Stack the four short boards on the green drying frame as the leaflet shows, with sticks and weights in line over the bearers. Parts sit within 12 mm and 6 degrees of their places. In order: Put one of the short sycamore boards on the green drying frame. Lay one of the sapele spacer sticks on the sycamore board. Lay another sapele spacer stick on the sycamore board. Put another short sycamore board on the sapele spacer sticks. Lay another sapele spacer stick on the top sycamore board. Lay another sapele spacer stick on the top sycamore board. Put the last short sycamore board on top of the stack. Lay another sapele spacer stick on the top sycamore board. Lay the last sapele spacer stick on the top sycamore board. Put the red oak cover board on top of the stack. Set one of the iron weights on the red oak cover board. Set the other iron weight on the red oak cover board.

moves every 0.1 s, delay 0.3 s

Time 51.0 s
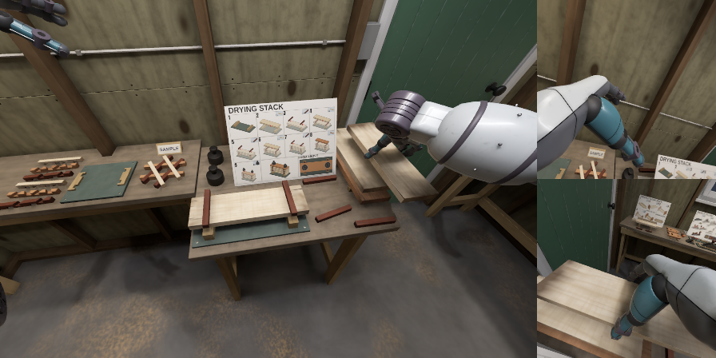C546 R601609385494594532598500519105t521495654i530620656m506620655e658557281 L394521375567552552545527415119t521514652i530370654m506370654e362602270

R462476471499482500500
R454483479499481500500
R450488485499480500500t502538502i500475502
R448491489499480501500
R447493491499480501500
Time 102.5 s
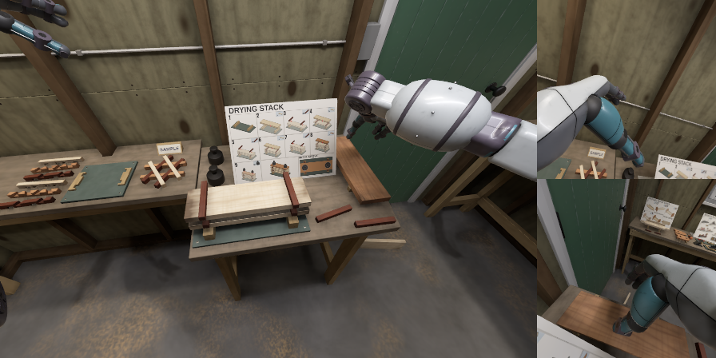C546 R589611418495595532599500516087t521504653i530611655m506612654e639560308 L394521375567552552545527415119t521514652i530370654m506370654e362602270

B501489500
B501487500
B501485500
B501483501
B501481501
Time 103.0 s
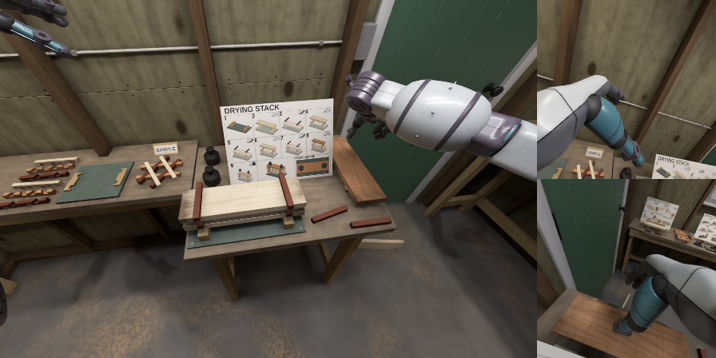C546 R589611417495595532599500516087t521504653i530611655m506612654e639560308 L394521375567552552545527415119t521514652i530370654m506370654e362602270

B502479500
B502477500
B502475500
B502473501
B502471500
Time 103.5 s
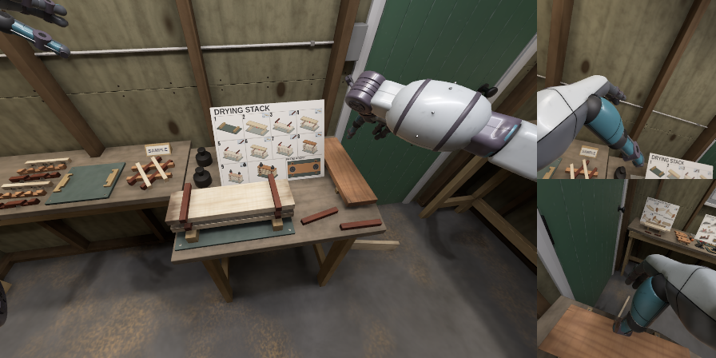C546 R589611418495595532599500516087t521504653i530611655m506612654e639560308 L394521375567552552545527415119t521514652i530370654m506370654e362602270

B502470500
B502469500
B502467501
B503466501
B503464501
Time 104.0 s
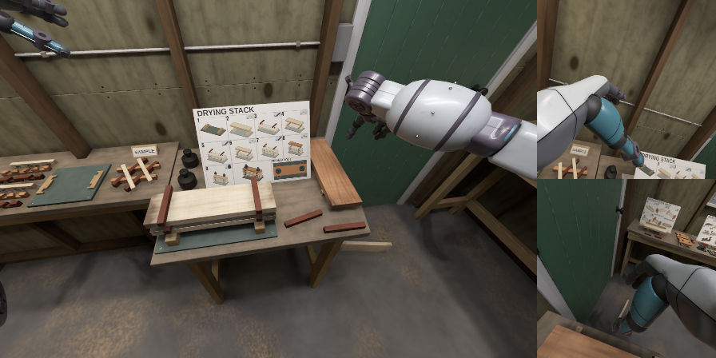C546 R589611418494595532599500516087t521504653i530611655m506612654e639560308 L394521375567552552545527415119t521514652i530370654m506370654e362602270

B503463500
B502462500
B503462500
B503461501
B503460501
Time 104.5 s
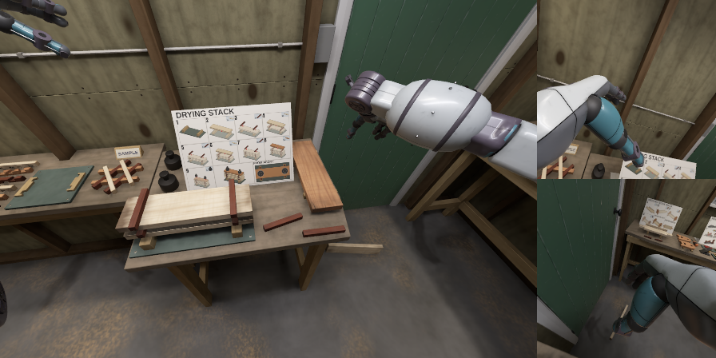C546 R589611417495595532599500516087t521504653i530611655m506612654e639560308 L394521375567552552545527415119t521514652i530370654m506370654e362602270

B503460501
B503459500
B503459500
B503458501
B503458501
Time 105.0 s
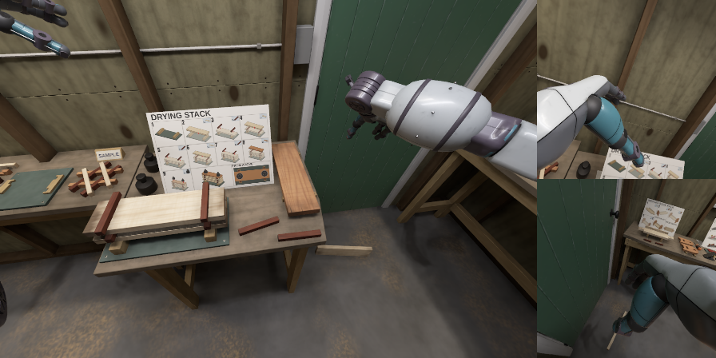C546 R589611417495595532599500516087t521504653i530611655m506612654e639560308 L394521375567552552545527415119t521514652i530370654m506370654e362602270

B503458501
B503459500
B503459500
B503459501
B503460501
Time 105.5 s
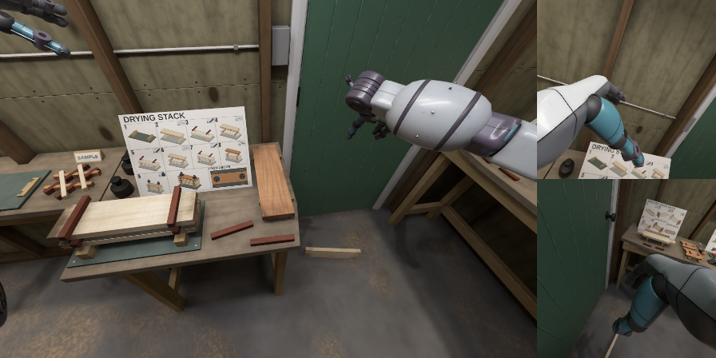C546 R589611417494595532599500516087t521504653i530611655m506612654e639560308 L394521375567552552545527415119t521514652i530370654m506370654e362602270

B503461501
B503461500
B503462500
B503463500
B503464501
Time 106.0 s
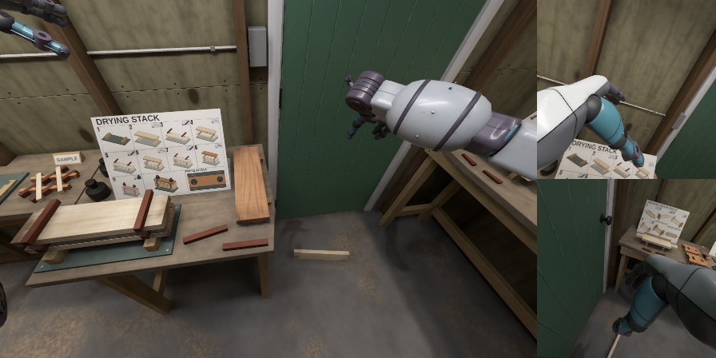C546 R589611418494595532599500516087t521504653i530611655m506612654e639560308 L394521375567552552545527415119t521514652i530370654m506370654e362602270

B502465501
B502466501
B502468500
B503469500
B502471500
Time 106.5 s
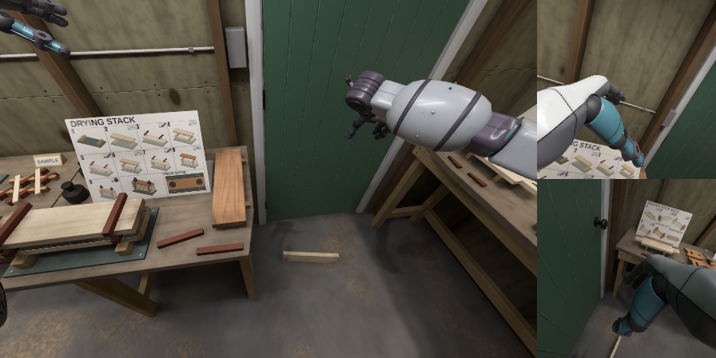C546 R589611417494595532599501516087t521504653i530611655m506612654e639560308 L394521375567552552545527415119t521514652i530370654m506370654e362602270

B502472501
B502474501
B502476500
B502478500
B501480500
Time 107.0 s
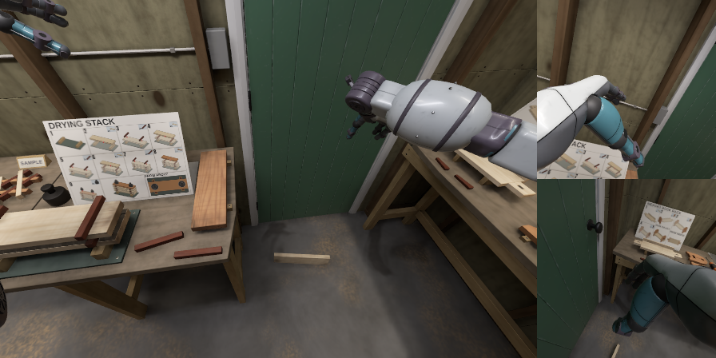C546 R589611417494595532599501516087t521504653i530611655m506612654e639560308 L394521375567553552545527415119t521514652i530370654m506370654e362602270

B501482501
B501483500
B501485500
B501488500
B501490500
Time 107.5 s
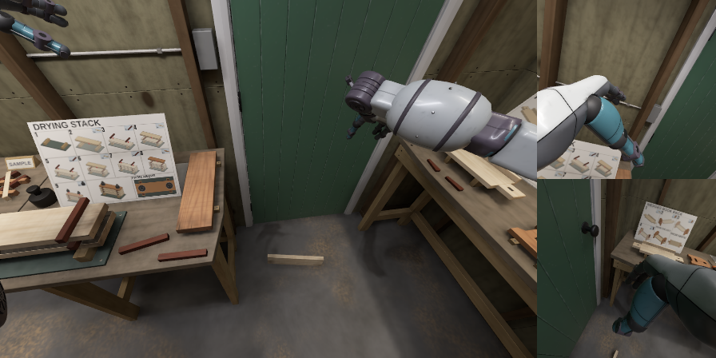C546 R589611418494595532599501516087t521504653i530611655m506612654e639560308 L394521375567553552545527415119t521514652i530370654m506370654e362602270

B501492500
B501494500
hold
hold
hold
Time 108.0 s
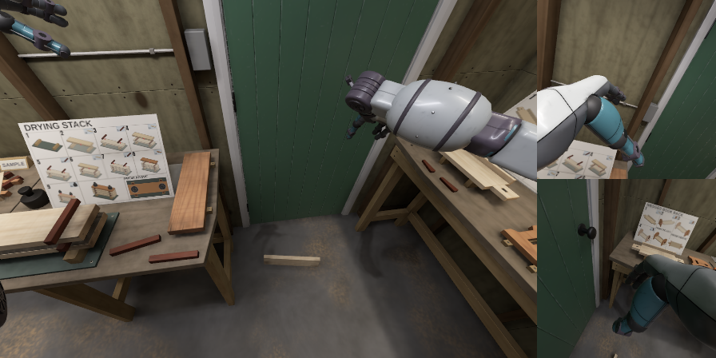C546 R589611417494595532599501516087t521504653i530611655m506612654e639560308 L394521375567553552545527415119t521514652i530370654m506370654e362602270

R498501499 L499500499
R496510497t500497500i500503500m500503500 L499499495
R492521494500498500500t500493500i500507500m500507500 L498498491
R487533491499495500500t500491500i500510500m500509500 L496496485
R483541489499492499500t500490500i500511500m500510500e500513496 L495494480
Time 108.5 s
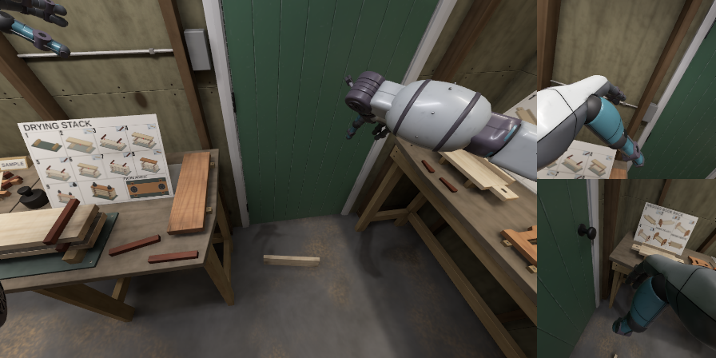C546 R589612417494595532599500516088t521504653i530612655m506612654e639561308 L394521374567552552545527415119t521514652i530370654m506370654e362602270

R480547487498487499500t500490499i500509499m500511500e502513494 L494494475
R480548486498484499500t500492499i500507499m500509500e504513492 L492493473
R481549486497482499500e504514491 L492492471
R481549487498482499500e502514492 L493492470
R480549487498481499500e501514493 L493492470
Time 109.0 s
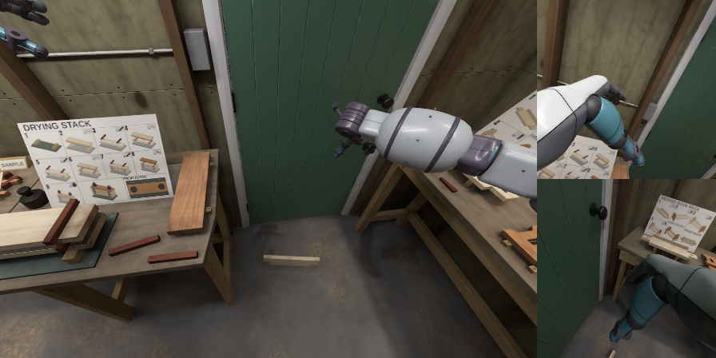C546 R579634411491596527594500534119t521488652i530628654m506628655e639568305 L391518363567552553546527415119t521514652i530370654m506370654e358602264

R479549486498481499500e500514494 L492492470
R479549486498481498500e498515495 L492492470
R479549487498481498500e496515496 L492492470
R480549487498481498500e495516497 L492492470
R480550487499482498500e495516498 L492493470
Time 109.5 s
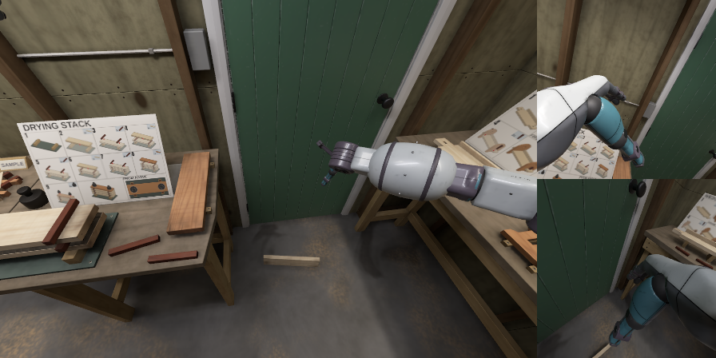C546 R568660403486597519577499563119t521486652i530630653m506630655e639575303 L387514347567552553546527415119t521514652i530370654m506370654e355601257

R480550486499482498500e493517499 L492493470
R479549487499481498500e491517500 L492491470
R479548488499481498500e490517500 L492492471
R479550486499481498500e488519501 L493493472
R480549487500482498500e487519502 L493494476
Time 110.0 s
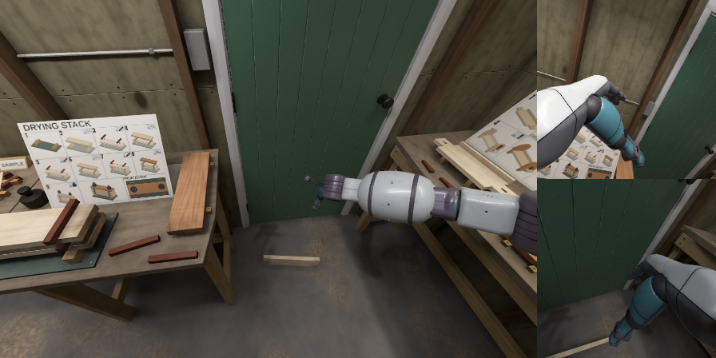C546 R557686396486598510551498586119t521486652i530630654m506630655e635584302 L383509331567552553546527415119t521514652i530370654m506370654e352601252

R479549487500482498500e485520502 L494495480
R479550486500482498500e482521503 L496496485
R479549487500483498500e480522502 L498497489
R480547487501486498500e479524501 L499499494
R481545487501490498500e479525500
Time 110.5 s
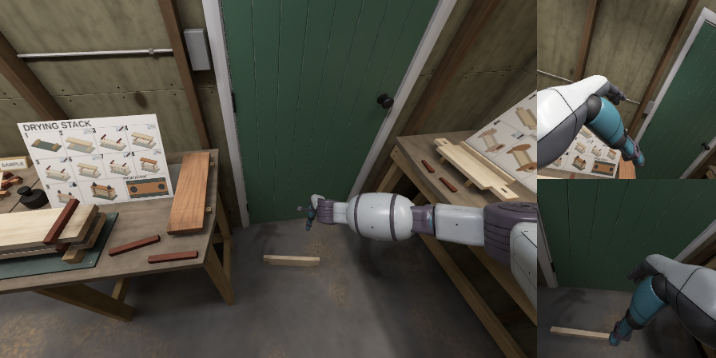C546 R546712388488599504520498598119t521486652i530630654m506630655e626594304 L380506319567552553546527415119t521514652i530370654m506370654e350599249

R485536490501494499500
R489525493
R495512497
hold
R501500501500500500500 L500500500
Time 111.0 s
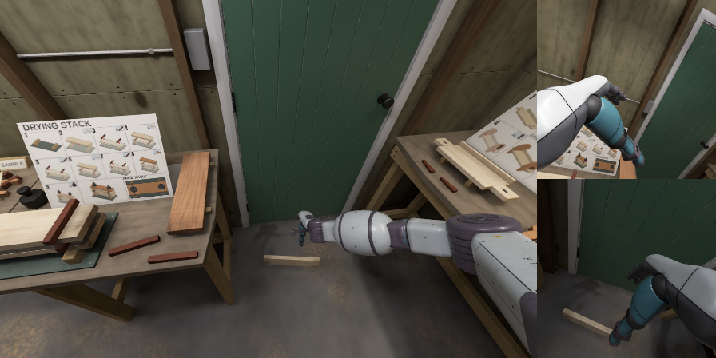C546 R537733381490599503503497600119t521486652i530630654m506630655e617606304 L379506317567553552545527415119t521514652i530370654m506370654e349599248

hold
hold
hold
R500499500
hold
R500503499e501505496 L500502500
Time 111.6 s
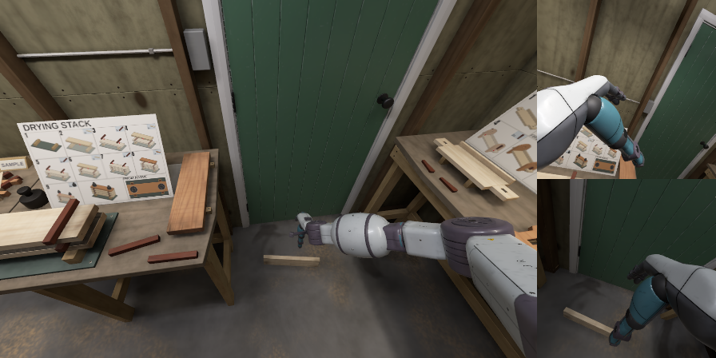C546 R537734381490599503503498600119t521486652i530630654m506630655e616607304 L379506317567553552545527415119t521514652i530370654m506370654e349599248

R500509497e503519487 L500507502e496505491
R500516495499500500500e506532480 L499514502499500500500e492509484
R501520495e507540478 L499519501e490513484
R501522498500500500500e506543479 L499521500e491518486
R501526499e503545479 L500525501e493522487
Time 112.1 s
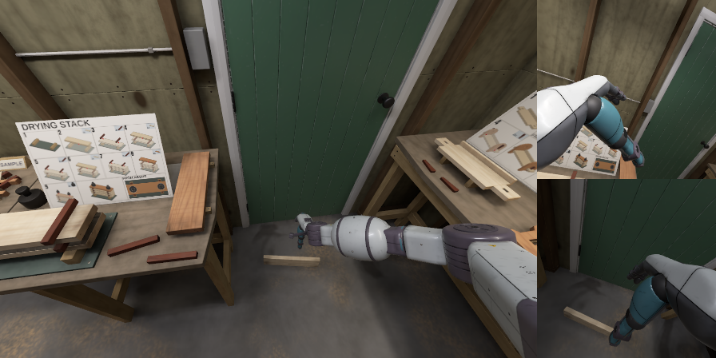C546 R537735378490599502503499600119t521486652i530630654m506630655e617611298 L379507316567553552545526415119t521514652i530370654m506370654e348598243

R500527500e500544480 L500526500e495524488
R499524500e500539484 L500524500e495521491
R499521501e500536487 L500522499e495520492
R500521501e500534488 L500521499e496519494
R500521501e499533488 L500521499e497520494
